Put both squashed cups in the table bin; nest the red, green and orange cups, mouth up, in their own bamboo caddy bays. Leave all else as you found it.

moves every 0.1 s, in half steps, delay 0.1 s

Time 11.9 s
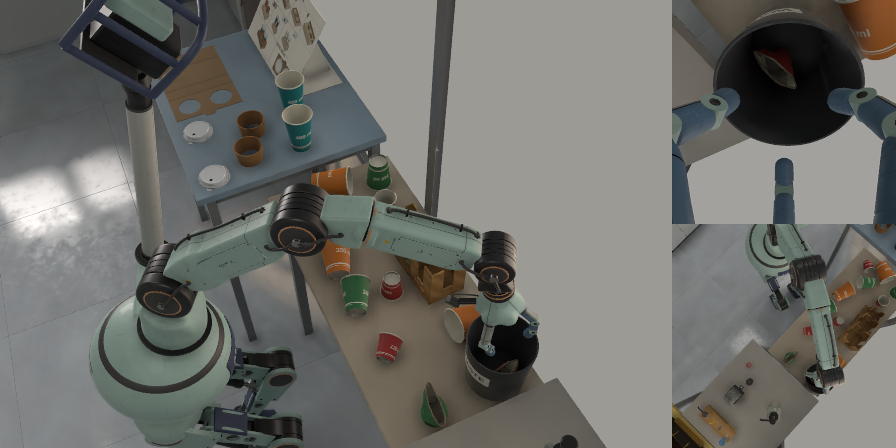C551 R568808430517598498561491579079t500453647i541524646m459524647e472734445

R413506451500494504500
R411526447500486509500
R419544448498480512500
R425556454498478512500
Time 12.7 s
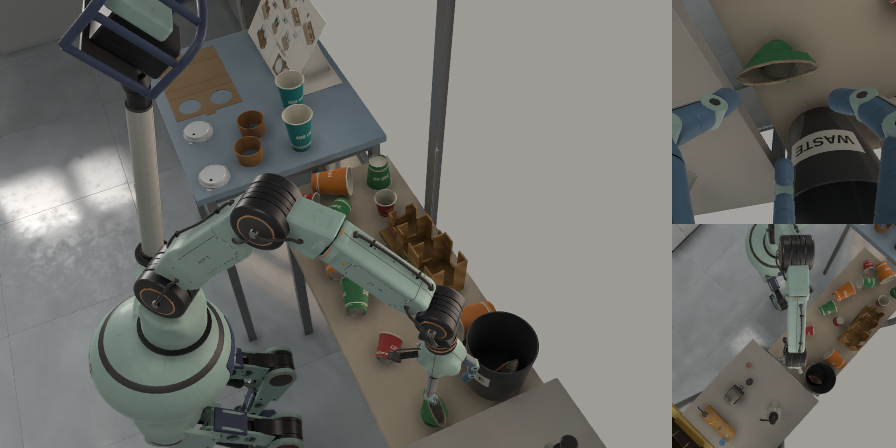C551 R536824410507600500542497591079t500453647i541524646m459524647e460722439

R488568492499486507500
R495544498500492504500
R498520501
hold
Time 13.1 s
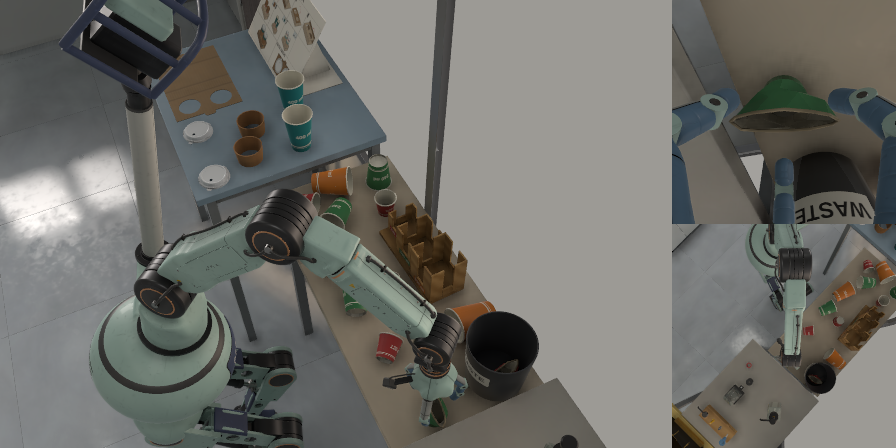C551 R532839407501600500532500595079t500453647i541524646m459524647e465728436

R500500500
hold
R502502499
R502510499498498501500
R503520501
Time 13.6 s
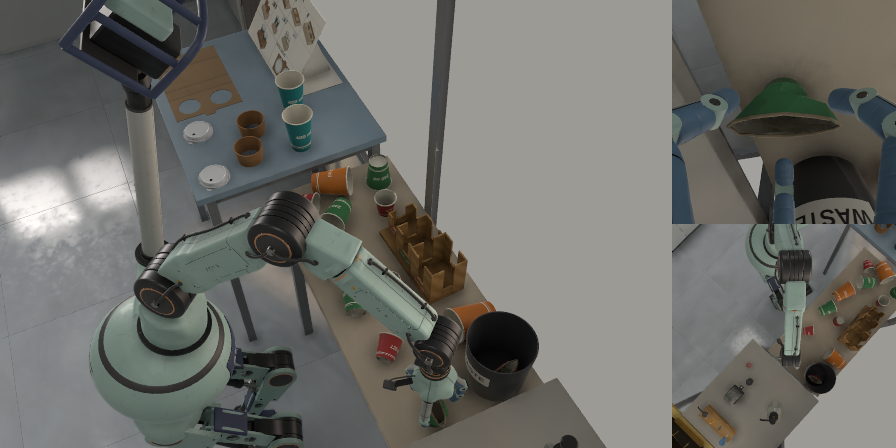C551 R532840407500600500532500595079t500453647i541524646m459524647e466729436

R501528502
R501532502
R501526502
R500514500
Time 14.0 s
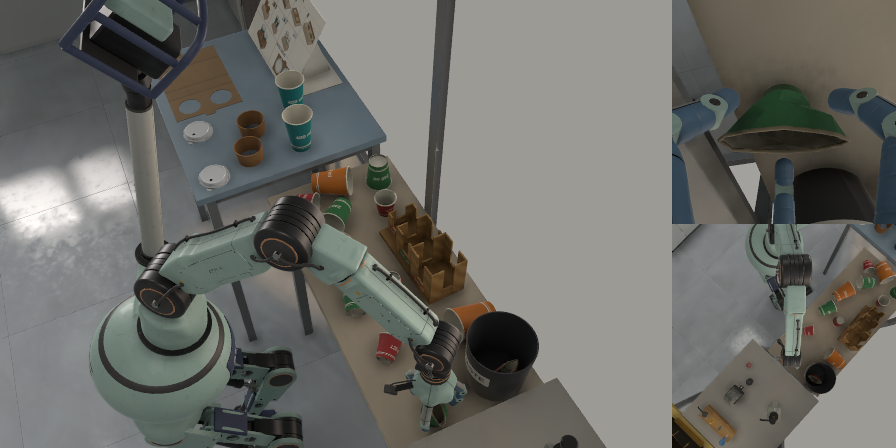C551 R533847408500600500532500595079t500453647i541524646m459524647e468731435

R500506500
hold
R500500500
hold
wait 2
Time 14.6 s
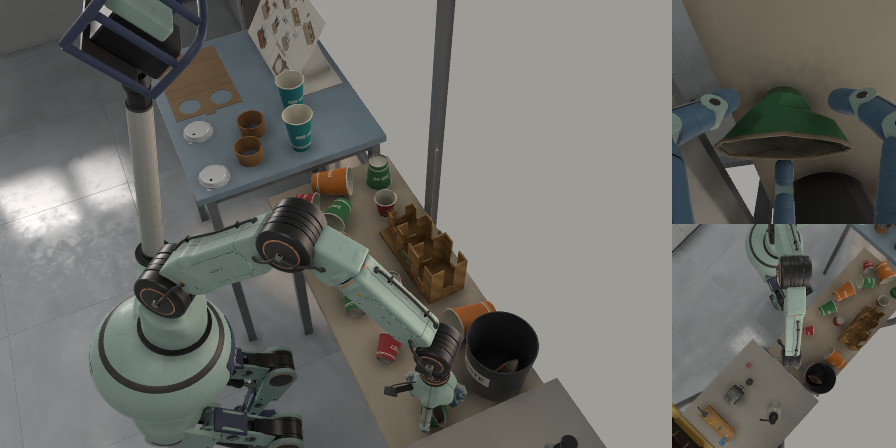C551 R533848408500600499532500595079t500453647i541524646m459524647e469732435

Rt500512500i490494500m510494500
hold
Rt500512500i490494500m510494500
Rt500513500i490494500m511494500
Rt500513500i490494500m511494500
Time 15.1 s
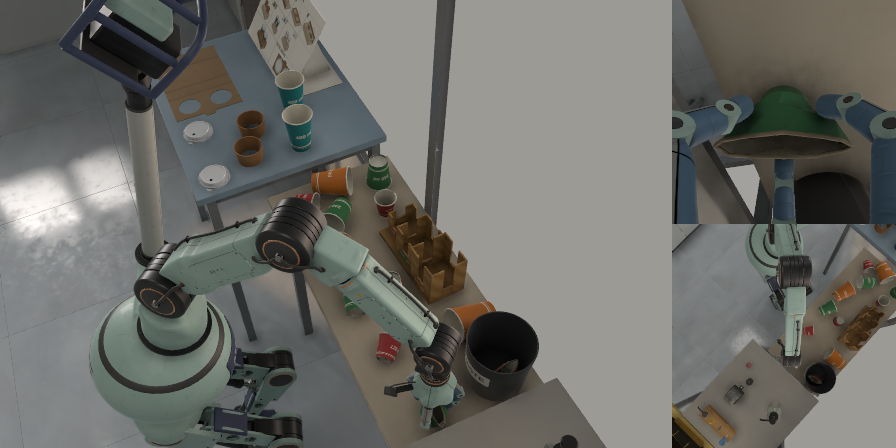C551 R533848408500600499532500595055t500465647i531518647m469518647e469732435

Rt500507500i499500500m501499500
Rt500501498i495498498m505497498
Rt500504497i491495496m509495496
Rm510494496
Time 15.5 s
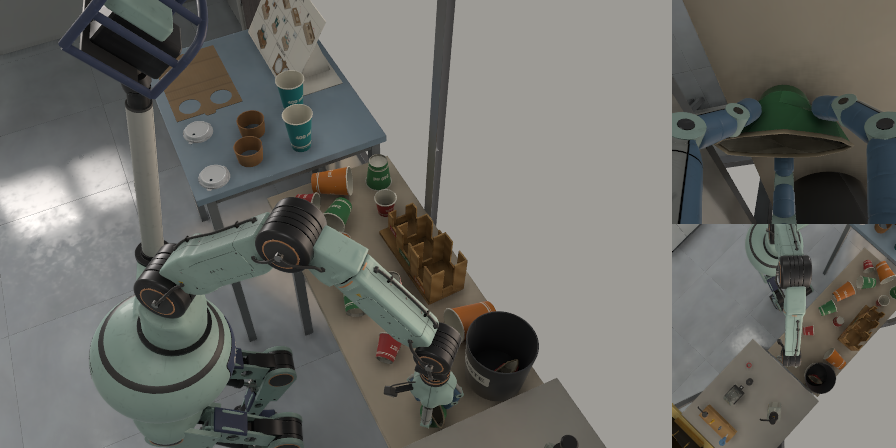C551 R533848408500600499532500595049t500470647i529517647m471517647e469732435

Ri492497498m509495497
hold
Rm508496497
hold
R500490500
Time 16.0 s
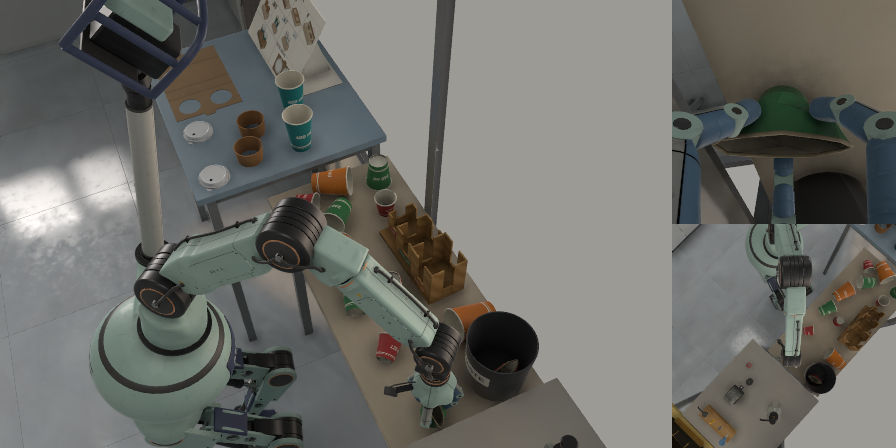C551 R533848408500600499532500595047t500470646i528516646m471516646e469732435

R500474500500502500500
R500448500501506497500
R501418502500510496500
R504402505499512494500
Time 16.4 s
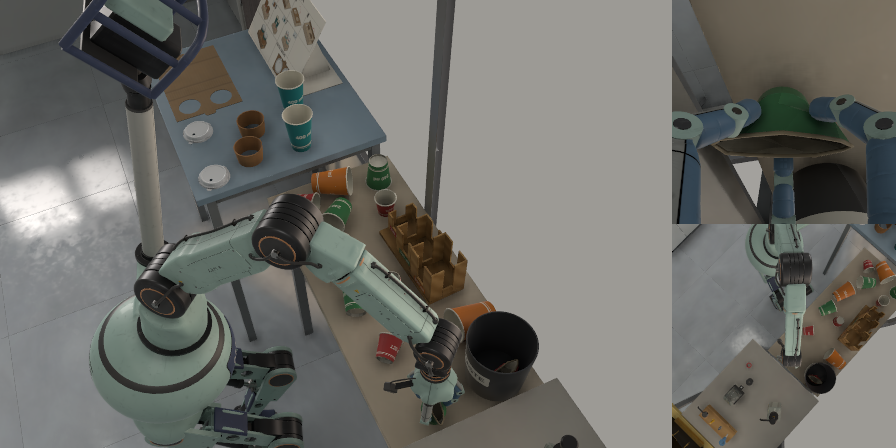C551 R533842408501600500534500594046t500471646i528516646m472516646e466729436

R509396507499512494500
R518400512499512494500
R530404520499512494500m507497498
R545416528501514493500
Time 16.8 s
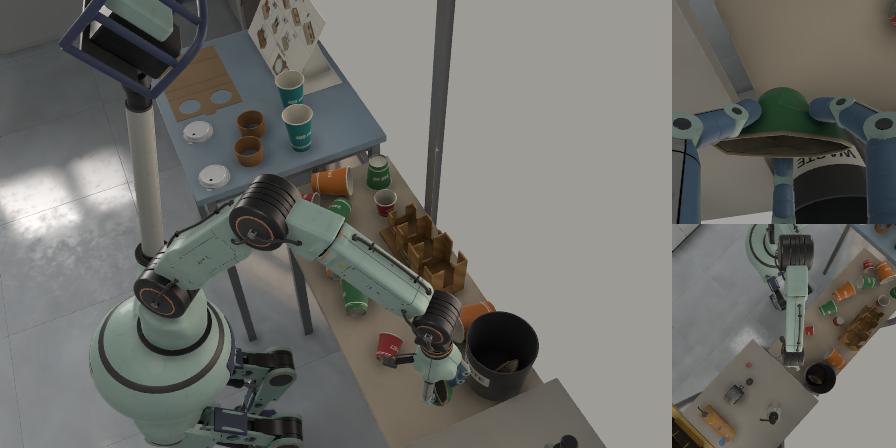C551 R535820409506600499542499591046t500471646i527516646m472516646e458720440

R560428537501514493500
R571446543501512493500
R580464548501512493500
R585482550501512493500
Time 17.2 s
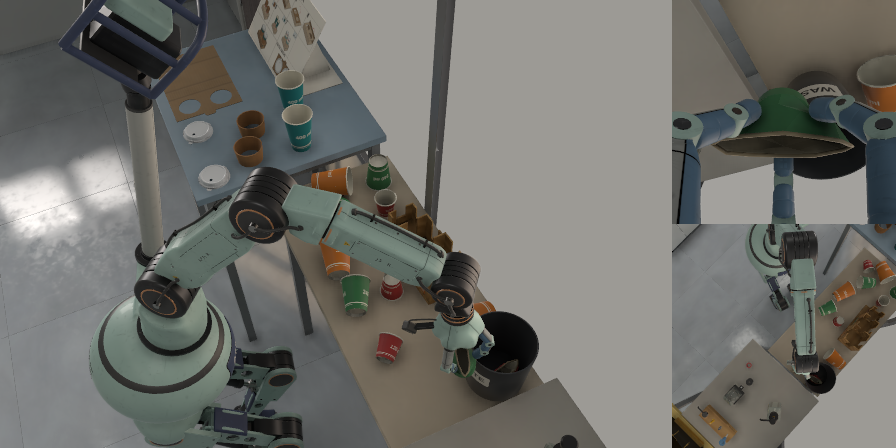C551 R547804417511599499550496586046t500471646i527516646m472516646e459721443

R590496552501512493500i494497498
R582512547501512493500
R566528541502510495500
R542530525500506496500
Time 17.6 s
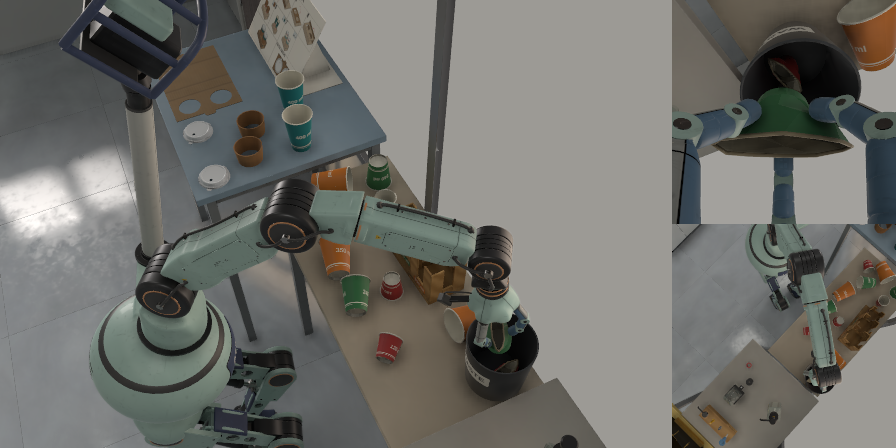C551 R565802428515599498558493581046t500471646i527516646m472516646e471732445

R520522511500504496500
R506512504
hold
hold
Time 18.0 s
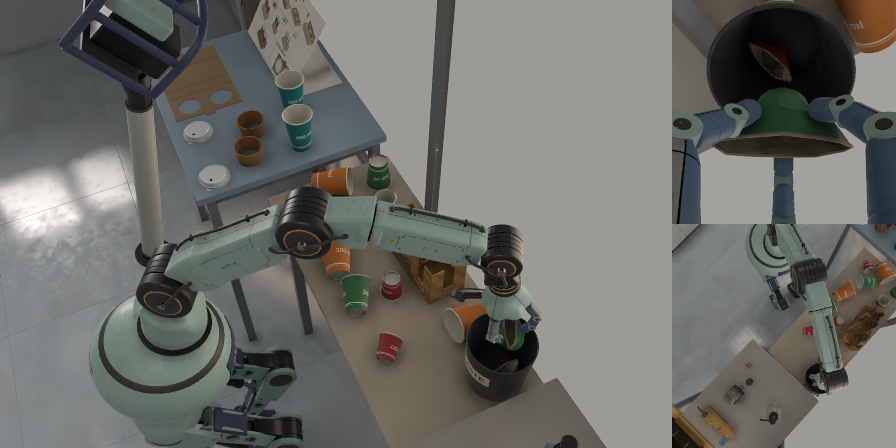C551 R571807432517599498561491579046t500471646i527515646m472516646e475737446

hold
hold
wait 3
R497512499
R497528497
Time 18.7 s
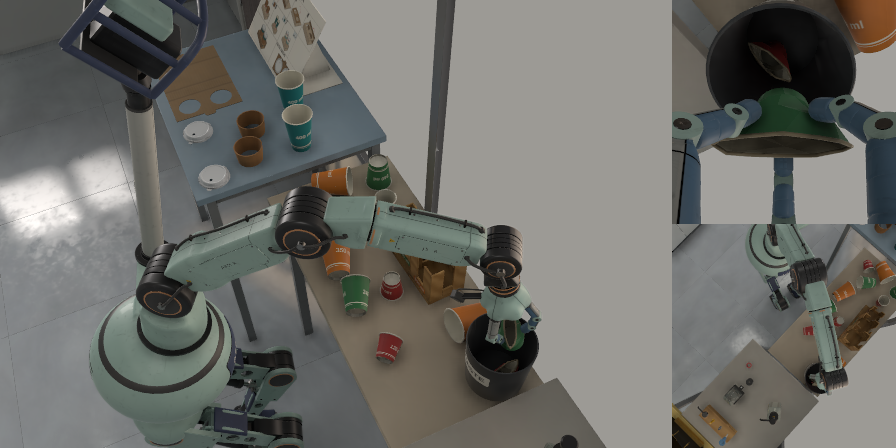C551 R571808432517598498561491579046t500471646i527515646m472516646e475737446

R498548496
R499564498
R500564500
R500556500
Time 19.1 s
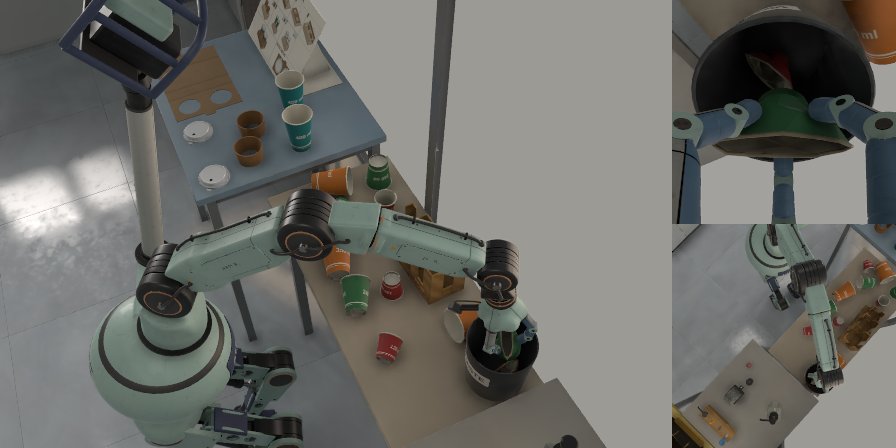C551 R571819431517599498561491579046t500471646i527515646m472516646e475738446

R500544500
R500532500
R498520501
R500510500
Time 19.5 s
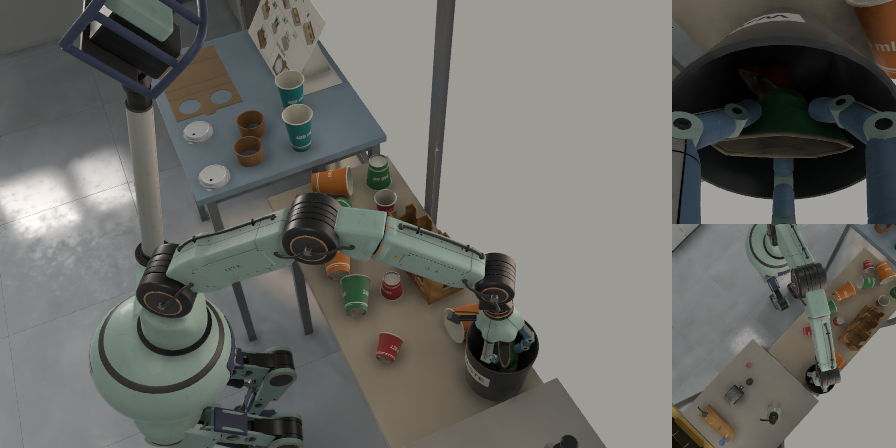C551 R571827431517599498561491579046t500471646i527515646m472516646e477741445

R500504500
hold
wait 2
Rt500502499i497498499m504499499
Rt500500501i499500500m501500500
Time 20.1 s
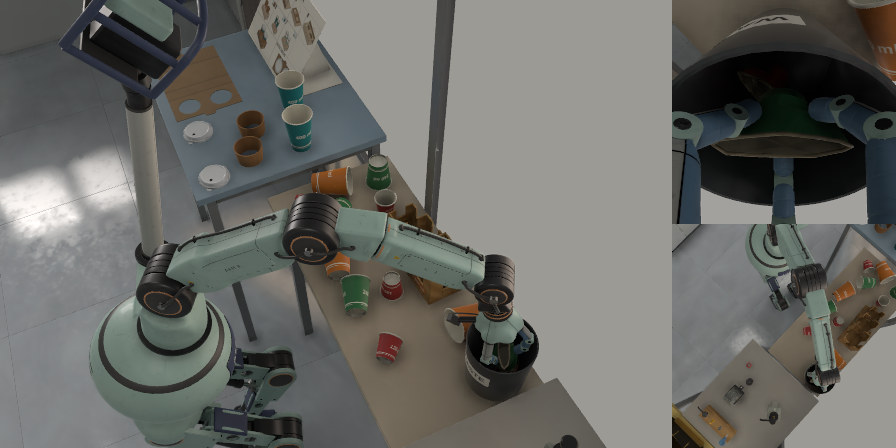C551 R571828431517599498561491579046t500471646i527515646m472516646e477741445

Rt500498500i502501500m498501500
Rt500496500i504502500m496502500
Rt500496500i504502500
Rt500495500i502502500
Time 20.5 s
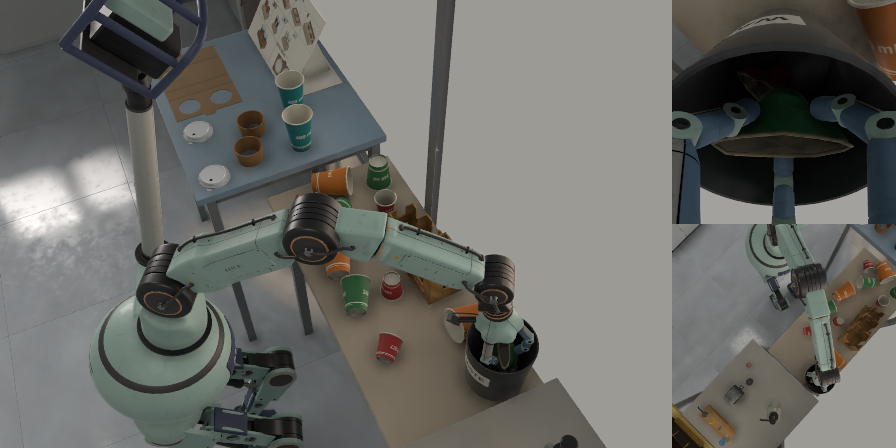C551 R571828431517599498561491579050t500469646i529516646m470517646e477741445

Ri501501500m500501500
Rt500497500
Rm500500501
Ri501501500
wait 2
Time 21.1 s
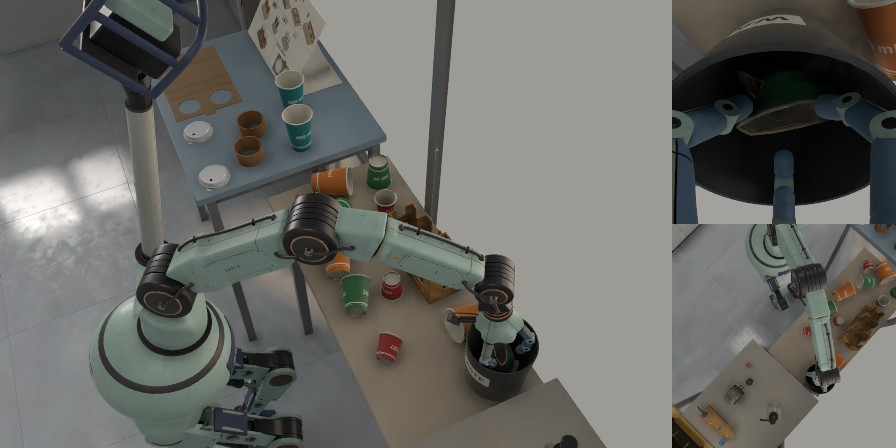C551 R571828431517599498561491579057t500463646i532518646m468518647e477741445

R500480500
R500456500
R498430501
R497416508
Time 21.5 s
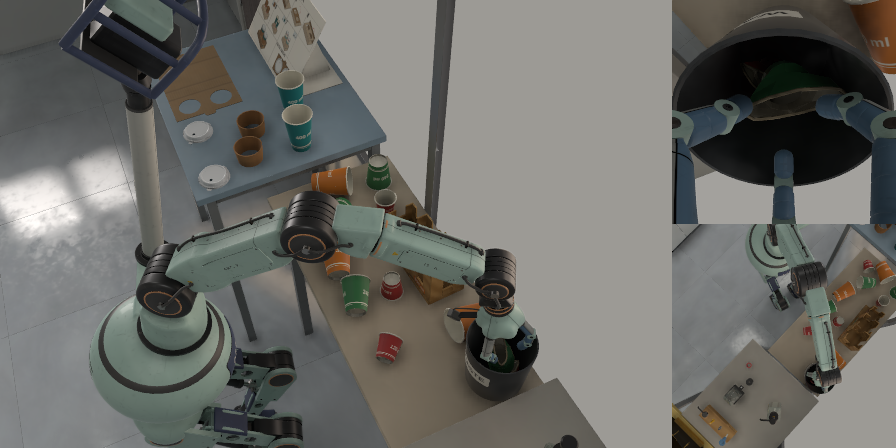C551 R570822431517598498561491579058t500463646i532519646m468518647e476740445

R488428532497504499500
R475460559495510498500
R465482585492516497500
R456496604491520495500
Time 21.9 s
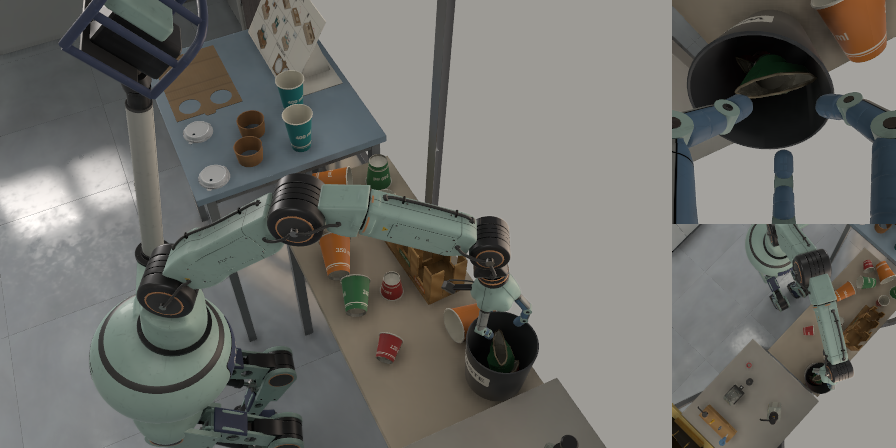C551 R567809440518598495564492576058t500463646i532519646m468518647e471732449

R452506610491522493500
R452512610490522491500
R454516610490524491500
R454516610490524491500
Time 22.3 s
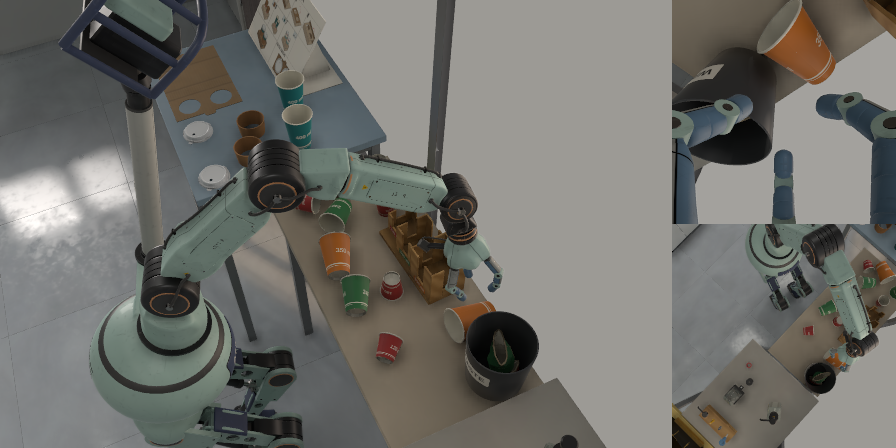C551 R556811463522596484576493565058t500463646i532519646m468518647e462722461

R454518610490524491500
R453520608491524489500
R454522610491524489500
R453522608491524489500
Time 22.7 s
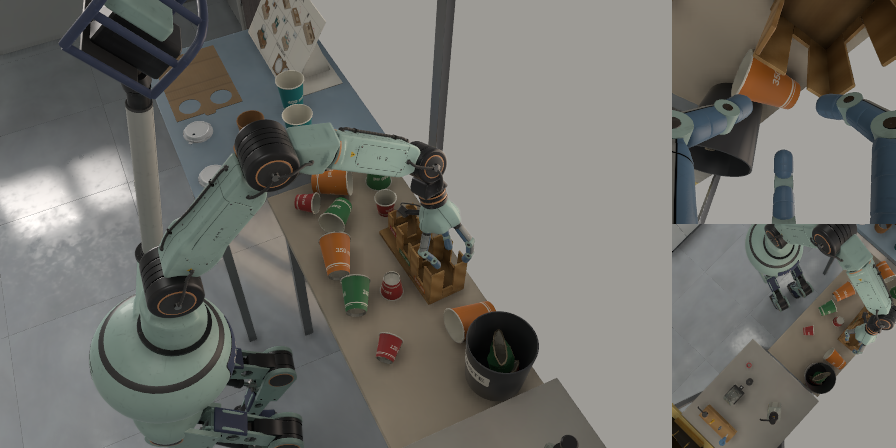C551 R546815487526592472585491551058t500463646i532519646m468518647e457720472

R455524607492524486500
R455526607492522486500
R452528606492522486500
R453528608491522484500
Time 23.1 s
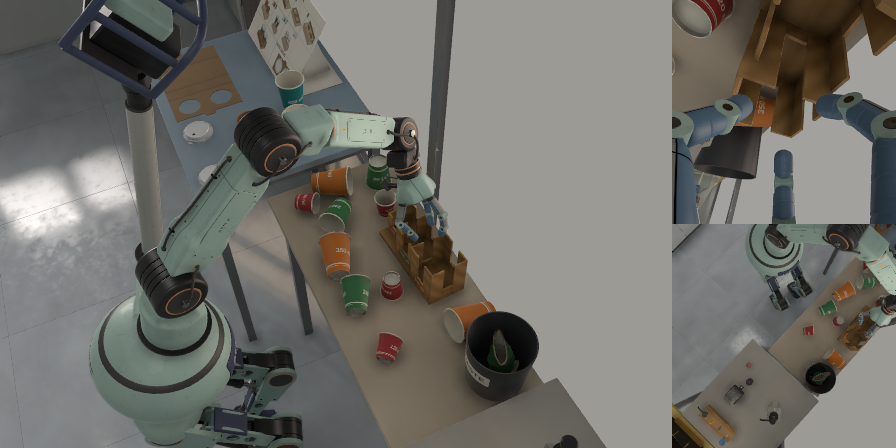C551 R536820509529587461592486537058t500463646i532519646m468518647e456724485

R455528607493522484500
R455530607493520484500
R454534605494518485500
R455536602494518485500
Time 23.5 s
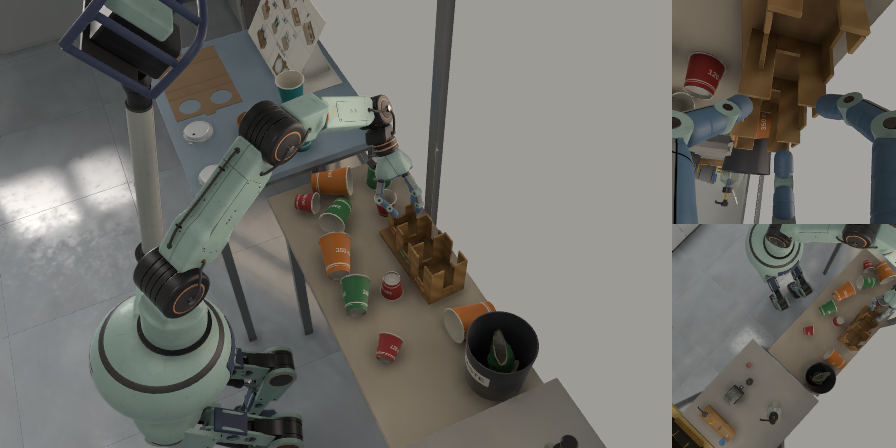C551 R525826532533581451594476523058t500463646i532519646m468518647e456734501

R458540595494516485500
R463540581494514487500
R477532552496508491500
R491520524
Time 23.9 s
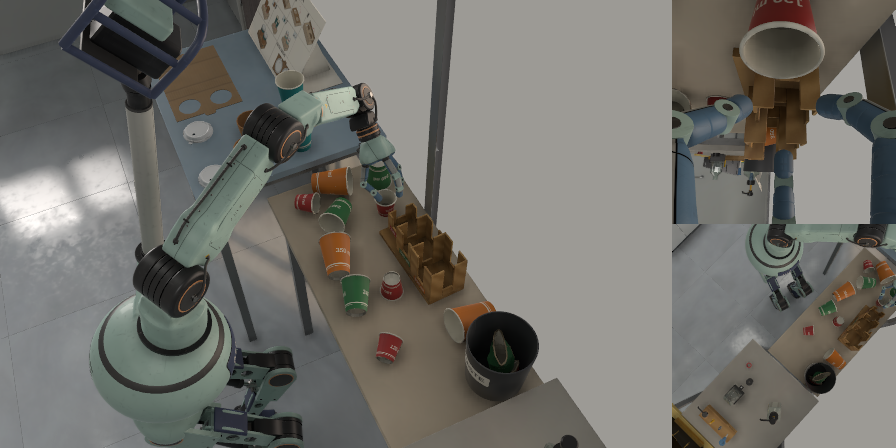C551 R516834551534575443594468514058t500463646i532519646m468518647e453749518

R500508504
R500504500500500500500
R500500500
hold
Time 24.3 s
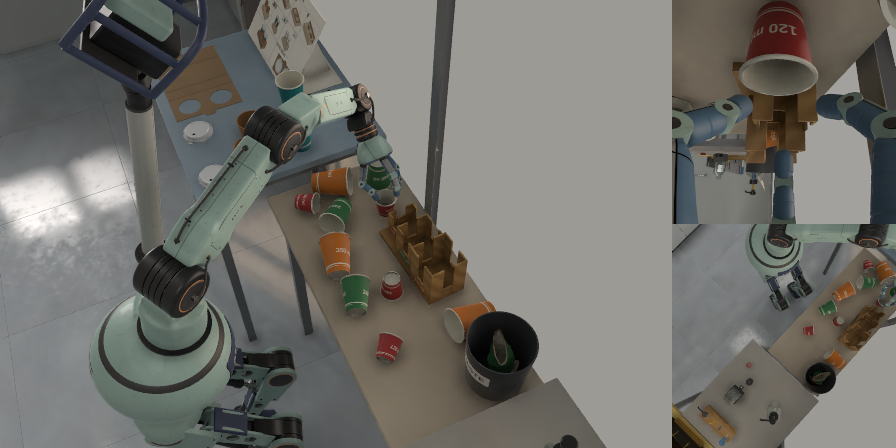C551 R516836553535574443593467513058t500463646i532519646m468518647e453753521

hold
hold
Rt500486500i512507500m508496501
Rm514493497
Rm514492497
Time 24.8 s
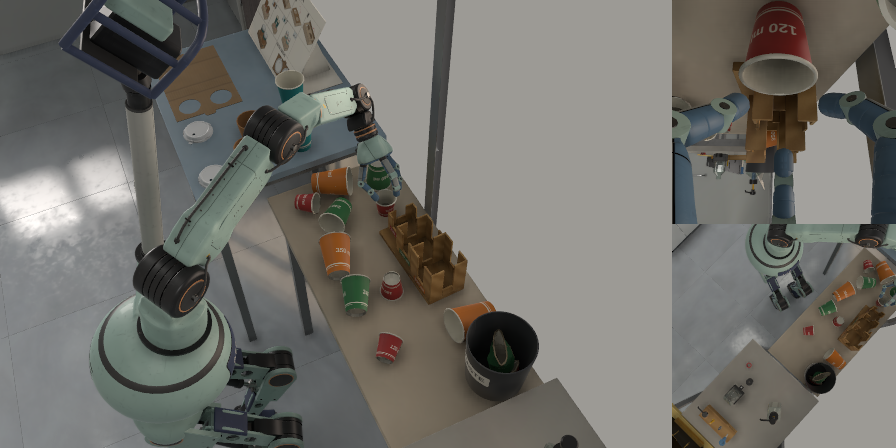C551 R516836553535574443593467513064t500456647i537521647m471516648e453753521

Rm514492495
Rm512493496
Rm511493496
Rm511494496
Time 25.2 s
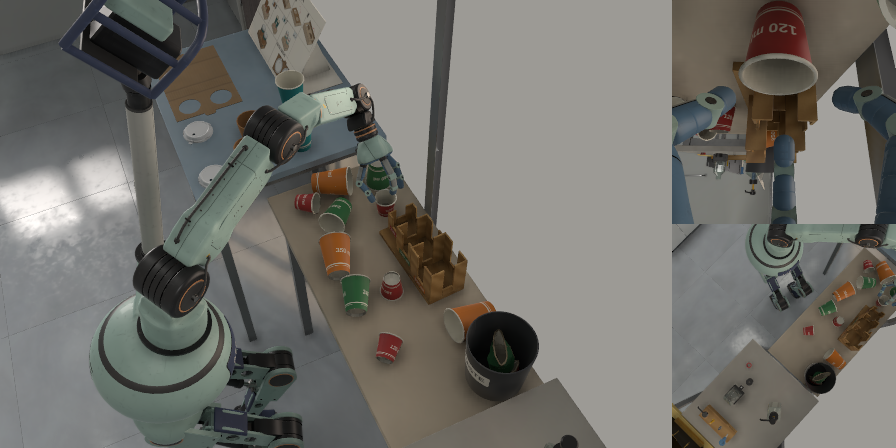C551 R516836553535574443593467513061t500450646i544525646m488507643e453753521

Rm511494495
Rm511494495
Rm509495495
Rm506496497
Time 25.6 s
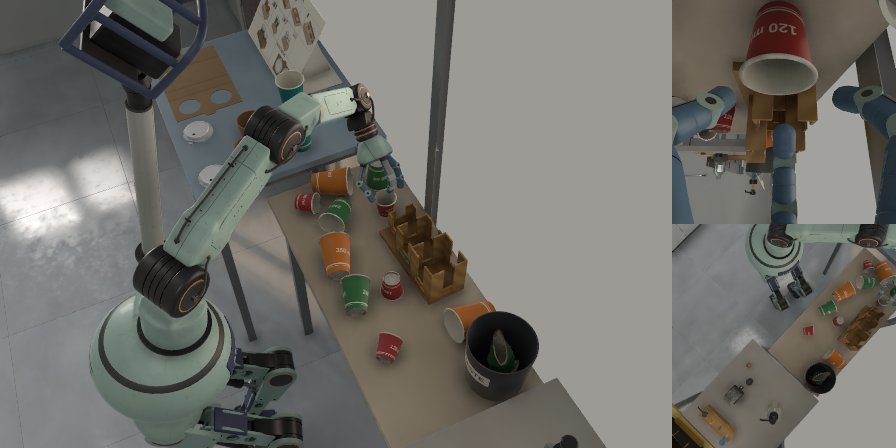C551 R516836553535574443593467513052t500450646i544525646m501500637e453753521

hold
hold
R496506502
R493512503502502499500
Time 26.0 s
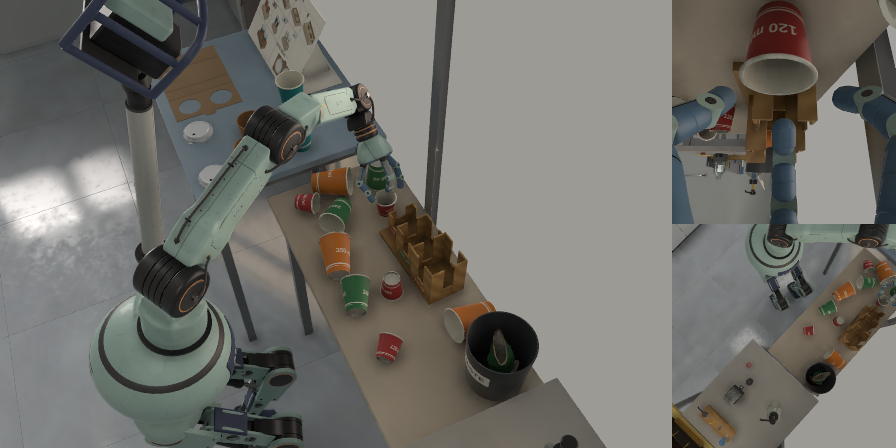C551 R516836553535574443593467513055t500450646i544525646m505497635e453753521

R493522503
R494528501
R498526501
R500522500
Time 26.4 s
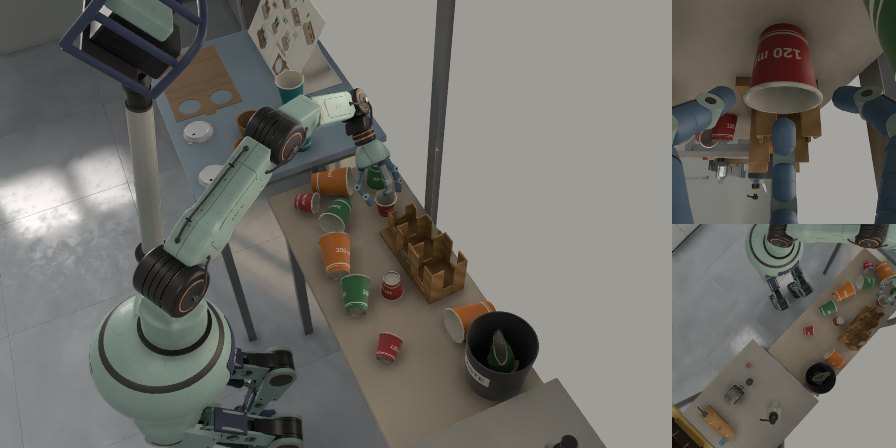C551 R514841553534575443593466512055t500449646i544525646m505497635e453755521

R500516500
hold
R500502500
hold
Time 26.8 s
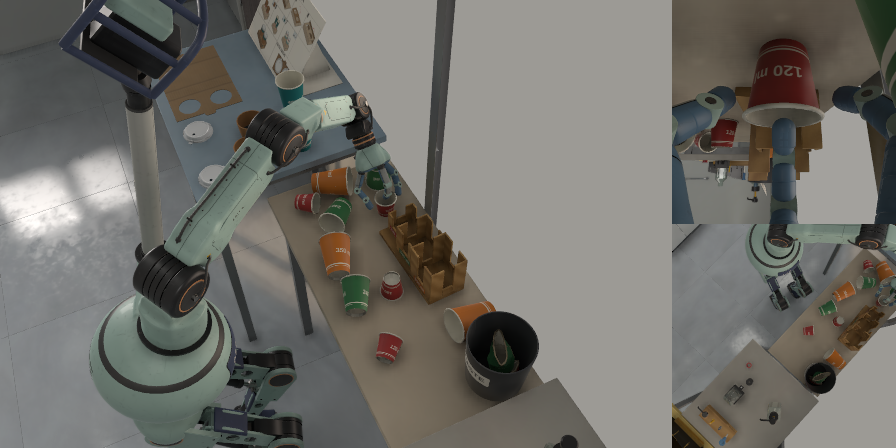C551 R514843553534575443593466512055t500449646i544525646m505497635e453757522

hold
Rt500515500i487493500
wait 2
Ri495497500
Rt500503500i496497500
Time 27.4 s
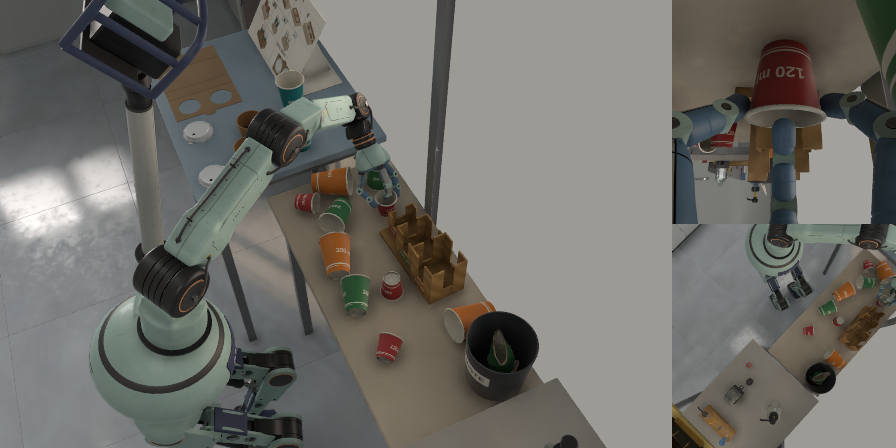C551 R514843553534575443593466512039t500463647i533520646m505497635e453757522

Rt500504500i495495500
Rt500505500i494493500
Rt500505499i494492499
Rt500506499i494491498
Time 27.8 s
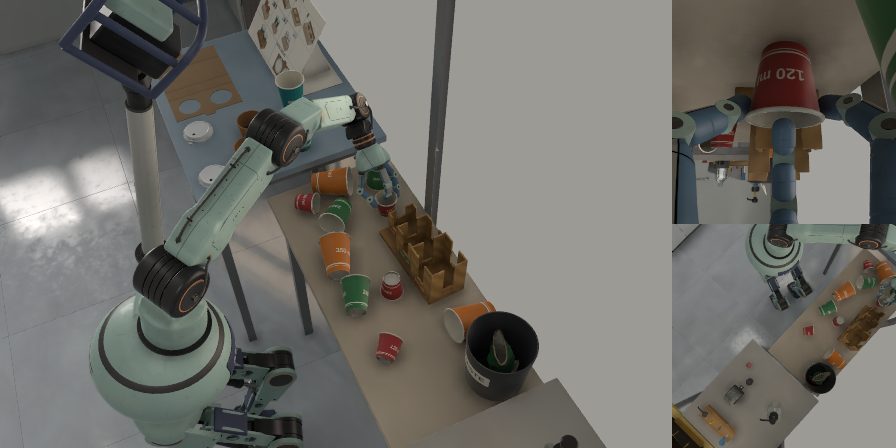C551 R514843553534575443593466512037t500464647i531519647m505497635e453757522

Rt500506498i494491497
hold
hold
R500482500
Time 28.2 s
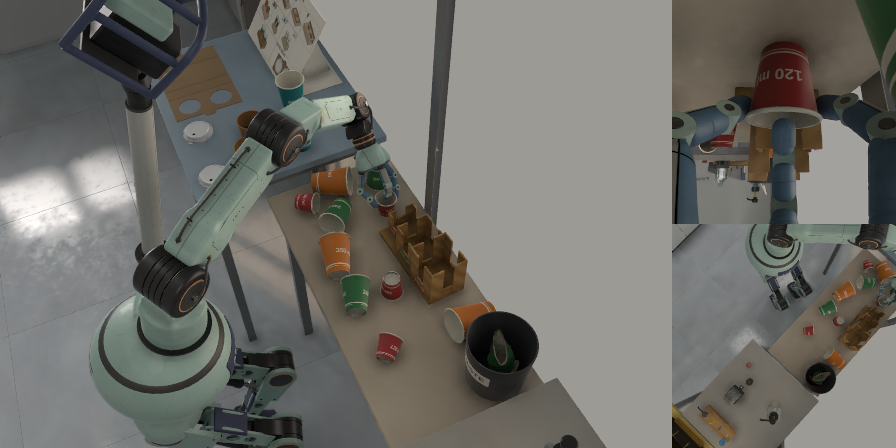C551 R514843553534575443593466512035t500464647i530517647m505497635e453757522

R499460498
R503430492
R510408483
R522402466
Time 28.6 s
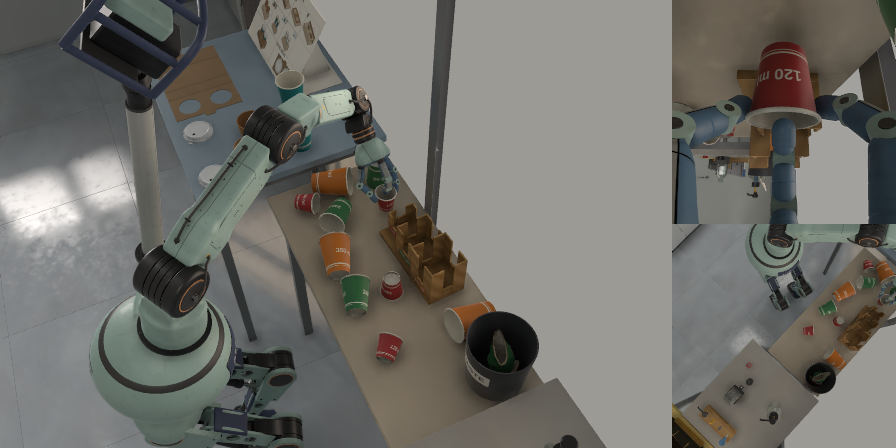C551 R515835552535575443593466513035t500464647i530517647m505497635e452752520

R532412449498502501500
R541430434497504499500
R544450426497504499500
R538478438498504501500
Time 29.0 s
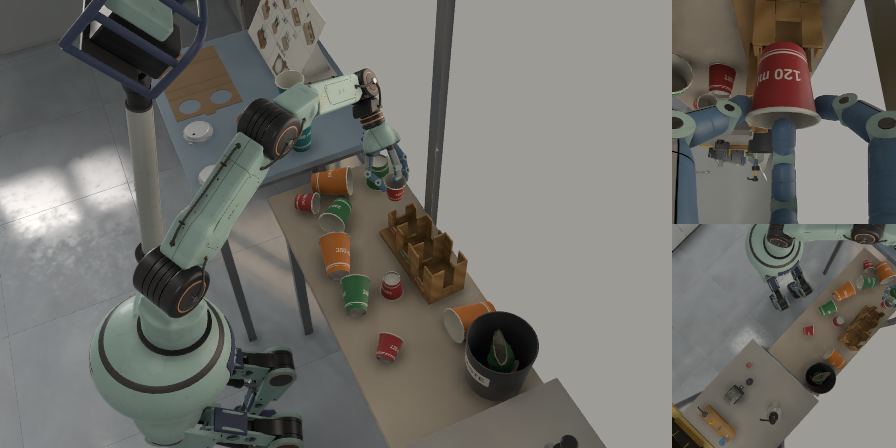C551 R521816542534574442593466511034t500465647i530517647m505497635e453740511

R528502455498504501500
R516516476
R505516491
hold
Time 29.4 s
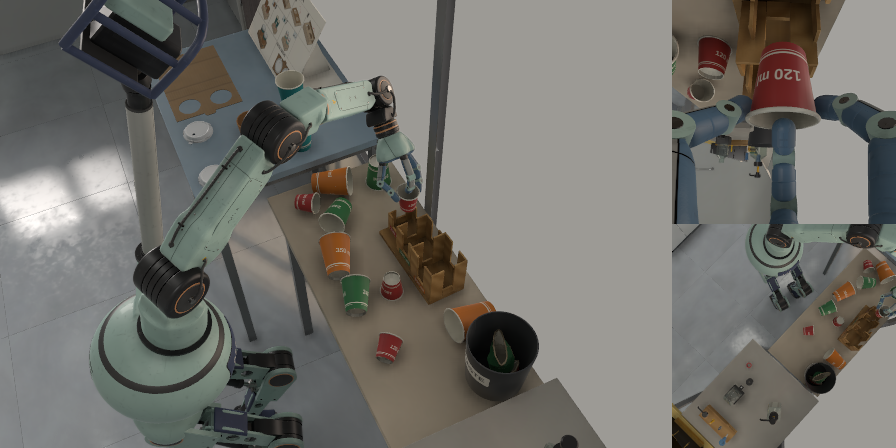C551 R528815532532574441594467510034t500465647i530517647m505497635e456738506

R500504500
hold
hold
R501512502
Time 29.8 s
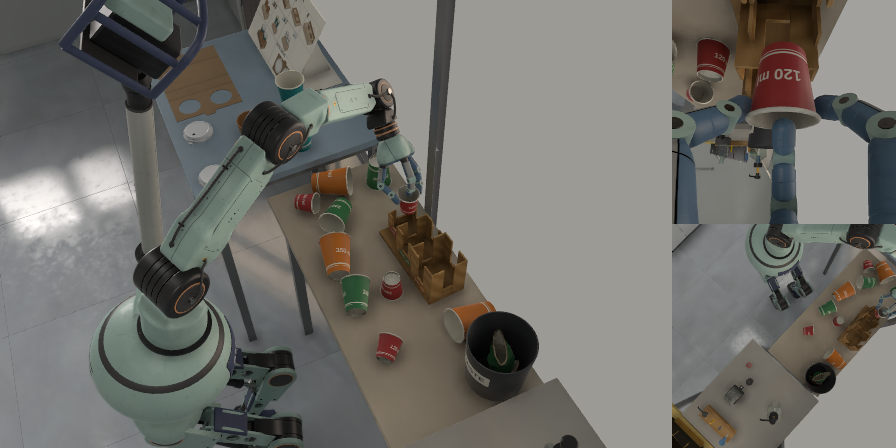C551 R528816532532574441594467510034t500465647i530517647m505497635e456738506

R501526502
R503544501500502500500
R502556499
R500558500502502499500
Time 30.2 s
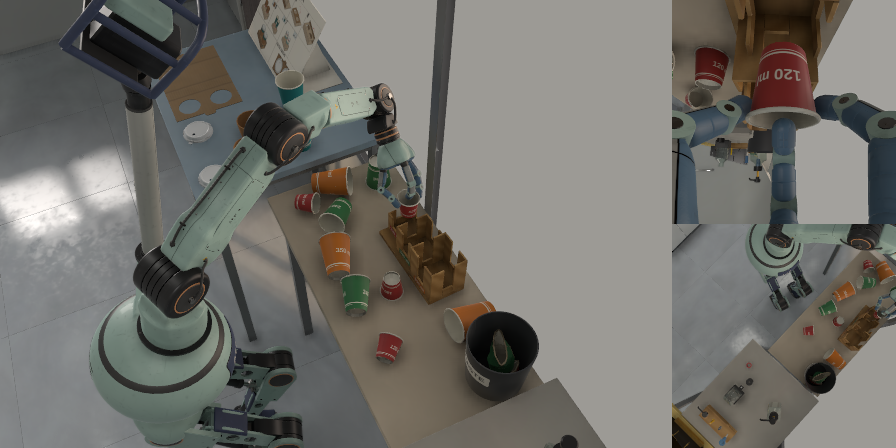C551 R528821532532574441594466509034t500465647i530517647m505497635e457741507

R500550500
R500538500500500500500
R500528500
R500518500
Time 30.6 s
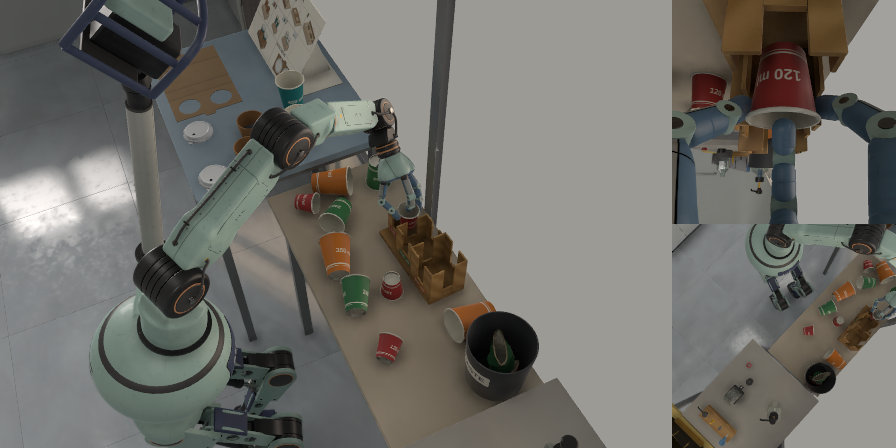C551 R528832532532574440594466508034t500465647i530517647m505497635e459746510

R500510500
hold
hold
hold
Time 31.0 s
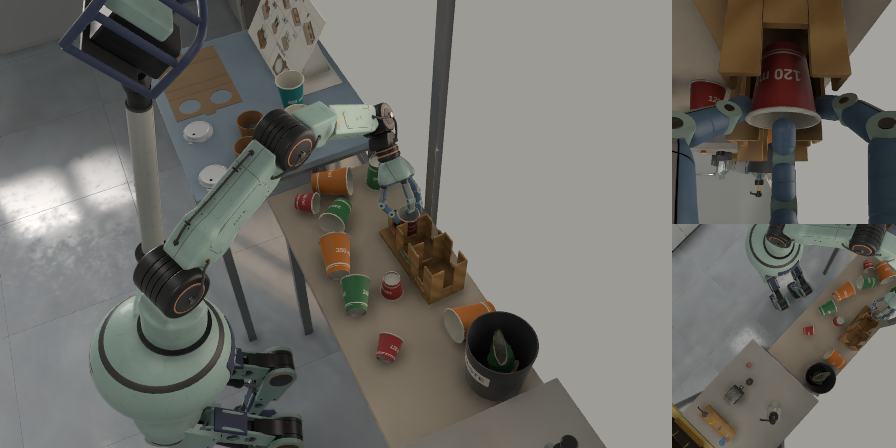C551 R528835532532574440594466508034t500465647i530517647m505497635e460747510

Rt500483499i513507500
Rt500480499i513508500
Rt500478499i514509500
Rt500494500i507505500
Rt500505501i501501500
